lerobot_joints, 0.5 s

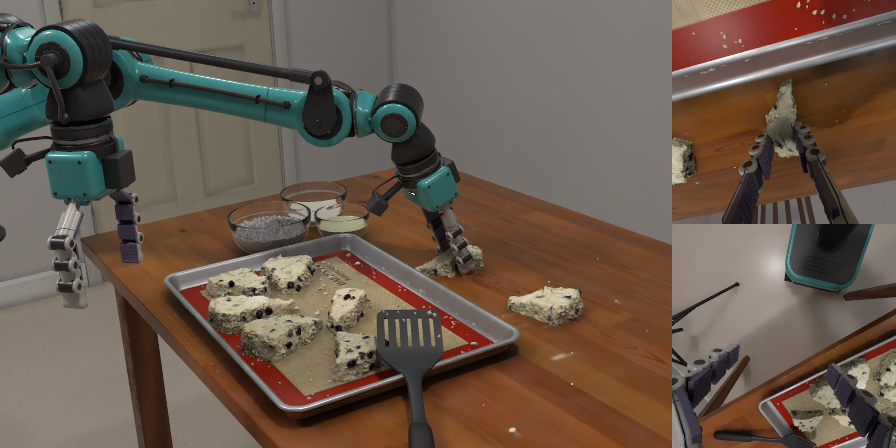R joints -1 16 116 0 90 1, 525 -171 149, 0 0 -100, 0 100 0, 116. L joints 2 72 101 -14 73 42, 862 266 22, 28 25 -93, -66 75 0, 27. Torso joints 15. Camera 1023 -973 528, -26 91 -34, 97 25 -5
{"right_j1.pos": -0.9, "right_j2.pos": 16.3, "right_j3.pos": 116.3, "right_j4.pos": 0.0, "right_j5.pos": 89.9, "right_j6.pos": 0.9, "right_grip.pos": 100, "left_j1.pos": 1.8, "left_j2.pos": 71.9, "left_j3.pos": 100.5, "left_j4.pos": -14.5, "left_j5.pos": 73.0, "left_j6.pos": 41.8, "left_grip.pos": 23, "t1.pos": 15.5}

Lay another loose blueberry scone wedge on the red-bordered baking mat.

{"right_j1.pos": -0.9, "right_j2.pos": 16.2, "right_j3.pos": 116.3, "right_j4.pos": 0.0, "right_j5.pos": 89.9, "right_j6.pos": 0.8, "right_grip.pos": 100, "left_j1.pos": 0.4, "left_j2.pos": 62.8, "left_j3.pos": 99.2, "left_j4.pos": -15.5, "left_j5.pos": 73.8, "left_j6.pos": 45.7, "left_grip.pos": 22, "t1.pos": 15.5}
